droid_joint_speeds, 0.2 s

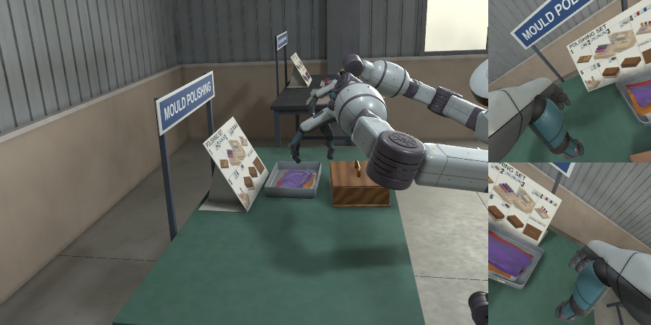R joints 129 77 -69 93 77 -81 23, 746 -590 231, 0 -1 -100, 99 -15 0, 90, tips 21 3 153, 30 113 154, 5 113 154. L joints 139 27 -81 105 67 -102 86, 753 -12 232, 1 0 -100, -97 -25 -1, 90, tips 21 -3 153, 30 -113 155, 6 -113 155. Torso joints 292. Base. Camera 627 1549 733, 22 -92 -31, -98 -21 -6

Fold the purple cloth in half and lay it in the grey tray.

done
